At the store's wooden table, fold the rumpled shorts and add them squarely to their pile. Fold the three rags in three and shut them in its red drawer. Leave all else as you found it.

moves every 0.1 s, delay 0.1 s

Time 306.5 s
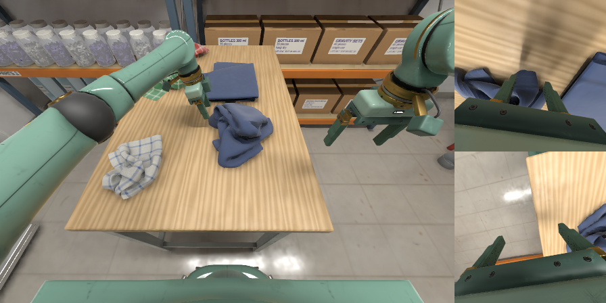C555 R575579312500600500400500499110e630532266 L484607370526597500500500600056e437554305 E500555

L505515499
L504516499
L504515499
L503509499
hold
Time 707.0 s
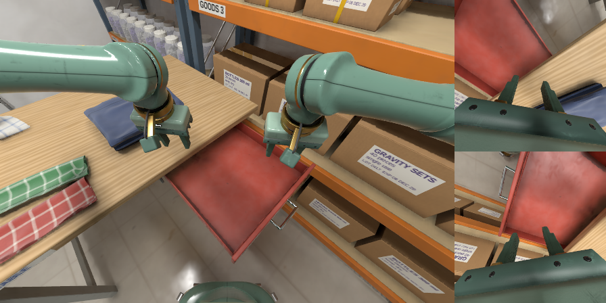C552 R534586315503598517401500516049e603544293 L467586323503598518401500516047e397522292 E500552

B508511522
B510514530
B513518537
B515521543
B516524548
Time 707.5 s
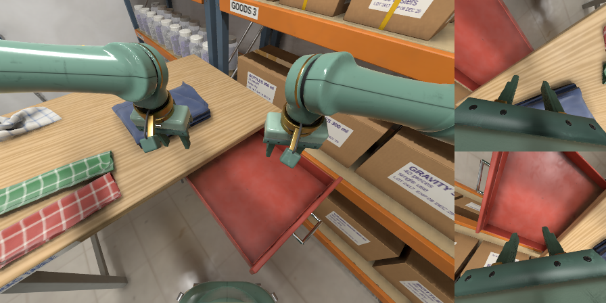C552 R534586315503598517401500516049e605544290 L467586323503598518401500516047e399522292 E500552

L499500499 B518526553
B519528557
B520530561
B521531563
B521531563
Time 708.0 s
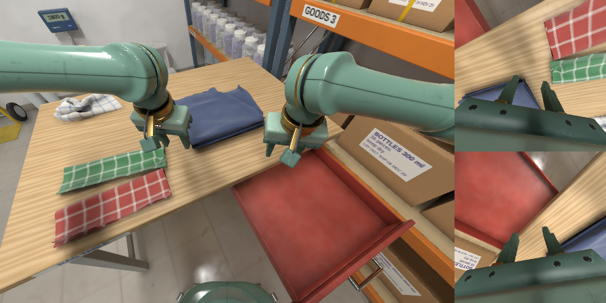C552 R534586315503598517401500516049e603544293 L467586323503598517401500516047e397522291 E500552

B521531563
B521531562
B520530561
B519528558
B518526554
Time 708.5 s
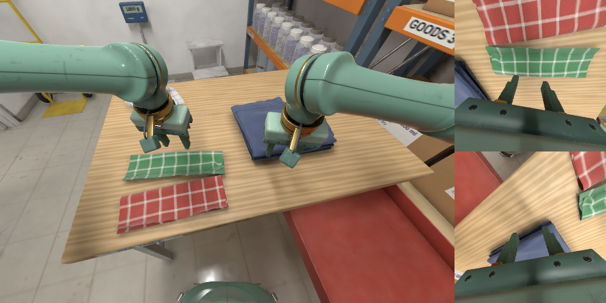C552 R534586315503598517401500516049e606544289 L467586323503598517401500516047e401522292 E500552

B517524549
B515522543
B513519537
B511515531
B508511524
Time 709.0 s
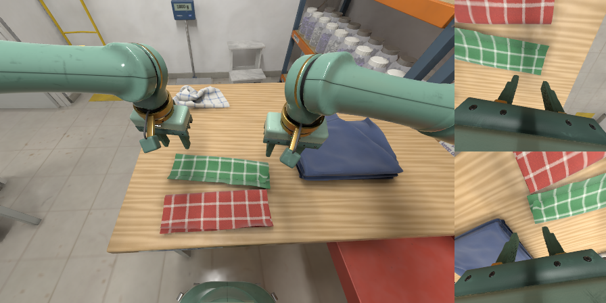C552 R534586315503598517401500516049e605544291 L467586323503598517401500516047e399522292 E500552

B505507516
B503504508
hold
hold
hold
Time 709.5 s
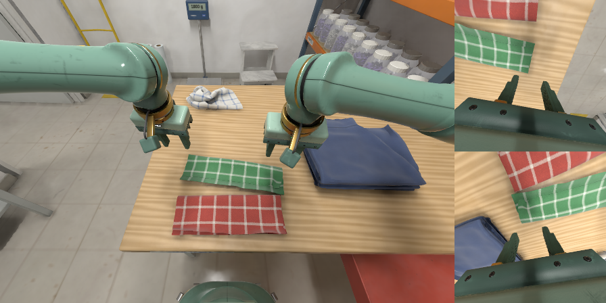C552 R534586315503598517401500516049e603544293 L467586323503598517401500516047e397522291 E500552

hold
R500503499 L500503499500500500503
R503518496500500501500 L504518498500500499500
R506535492500500503500 L508535497499500497500
R507543491501501504500 L510543497499500497500
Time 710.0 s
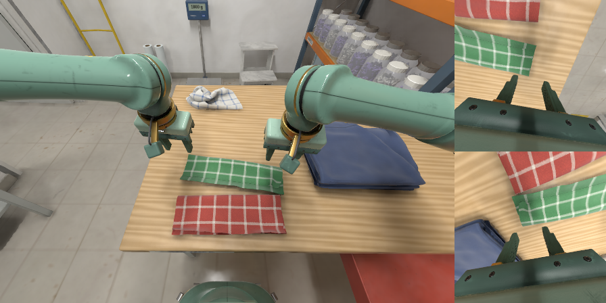C552 R535594313501599517401498516049e605551290 L469594322505598517401502516050e398527293 E500552

R507542491501500504500e512537479 L510542497500500497500
R504534494e507530483 L506534497
R501524498501500501492e501520490 L502524498500500499491
R498512500 L501513499
R497503500500500500491 L503504499501500500491
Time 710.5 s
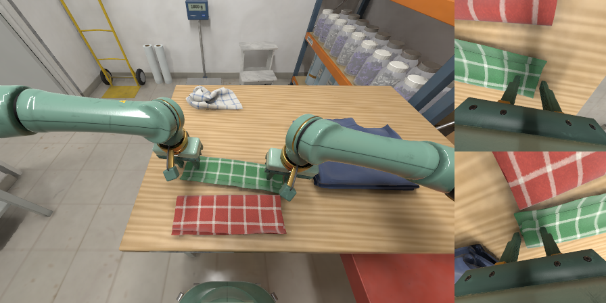C552 R537610311497598518401494516041e608563283 L472610321508598516401505516041e400537295 E500552

R496501500 L504501499
R496501501500500500490 L504501499500500500492
R496500501 L504501499
R496501500500500500492 L504501499500500500490
R496501500 L504501499
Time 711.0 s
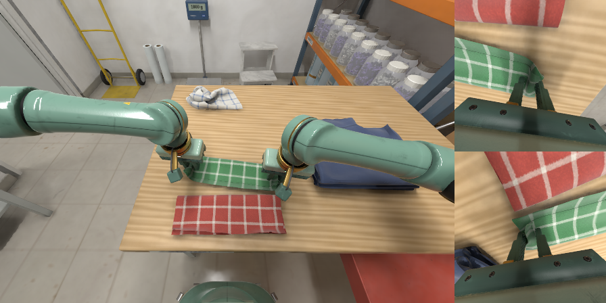C552 R535610311497598518401494516014e607564284 L474610321508598516401506516014e401538296 E500552

R496501500500500499495 L503502499500500500495
R496501500 L503502499
R497501500499500500495 L503502500500500500495
R497501501 L503502500
L502502499
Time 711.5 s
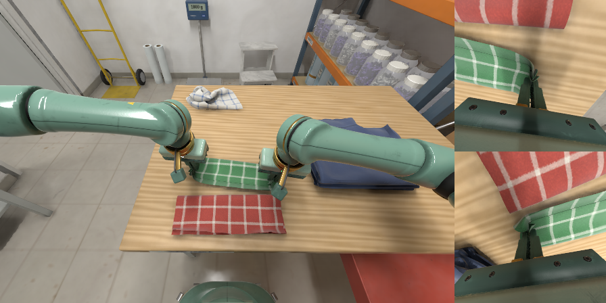C552 R533610311498598518401495516003e604564286 L476610321508598517401506516004e403538297 E500552

hold
R499501500
R499501500500501500490
hold
hold
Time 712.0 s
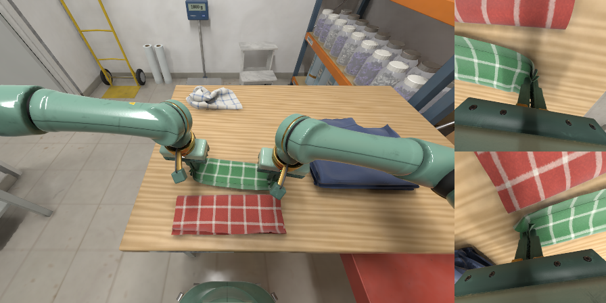C552 R533610311498598518401495516003e604564287 L476610321508598517401506516004e403538297 E500552

R500485501 L500486500
R499469503500499500500 L500471500
R498463507500494500500 L497464496500494500500
R496465512500488500500 L494464490500489501500
R495466515500486500500e495484508 L494465488499487501500
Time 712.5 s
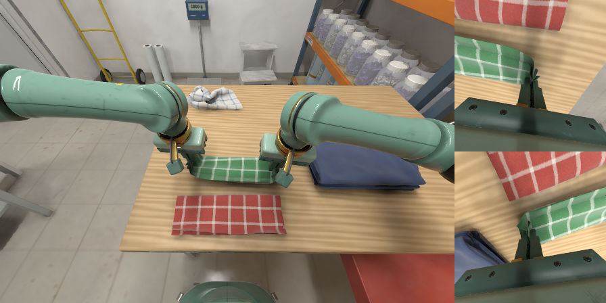C552 R532596315496598518400494507003e604554290 L475596319507598518400506507004e402527295 E500552

R496468514500487500500e494486507 L494468489499487500500
R497480508500492500500 L496481492499492500500
hold
hold
L500499500
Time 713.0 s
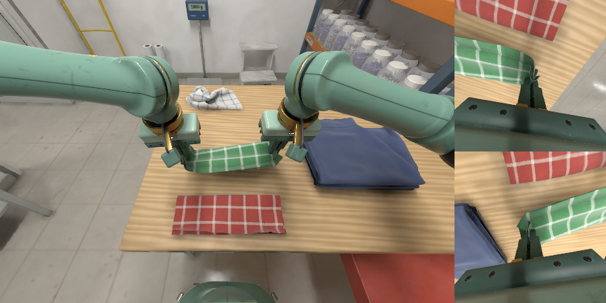C552 R530587319494598517400494495003e602550292 L473588316504598517400505495004e401520293 E500552

hold
hold
L500500500
hold
B499499498
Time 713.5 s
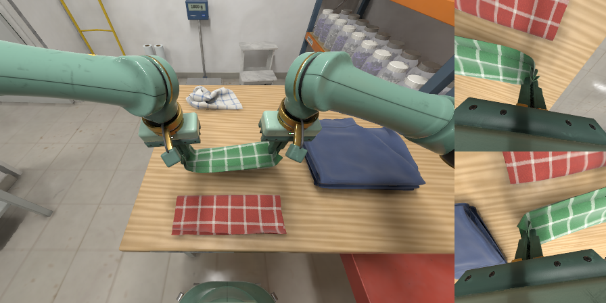C552 R530587319494598517400494495003e602550292 L473587316504598517400505495004e401520293 E500552

B498497495
B497496491
B496495488
B495494486
B495493485
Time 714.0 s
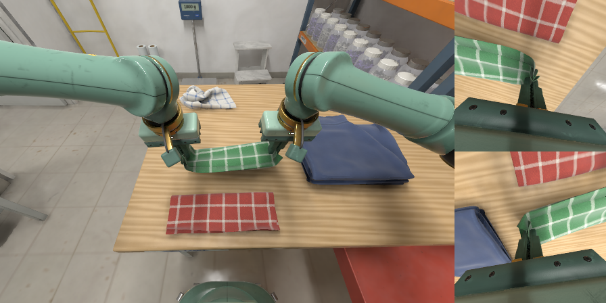C552 R530587319494598517400494495003e601550293 L473587316505598517400505495004e400520293 E500552

B495493484
B494493485
B495493486
B496494488
B496495490
